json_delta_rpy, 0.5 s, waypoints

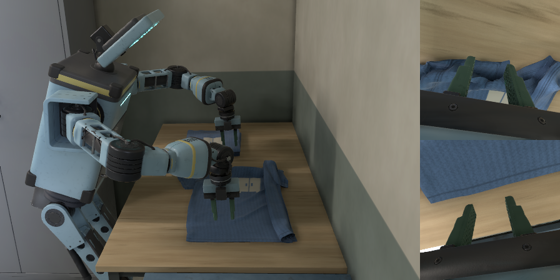R 508 -336 100, 6 0 -100, 100 -3 6, 43. L 531 282 114, 8 0 -100, 100 -2 8, 43. Base. Camera 529 -1630 831, -4 94 -34, 100 3 -3

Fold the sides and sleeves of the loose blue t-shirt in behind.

{"right": {"position": {"x": -24.1, "y": 3.8, "z": -1.1}, "rotation": {"roll": 0.0, "pitch": 3.9, "yaw": 0.0}}, "left": {"position": {"x": -21.5, "y": 2.0, "z": 0.3}, "rotation": {"roll": 0.0, "pitch": 3.5, "yaw": 0.0}}, "base": {"forward": -0.5, "left": 0.4, "turn_left": 0.0}}
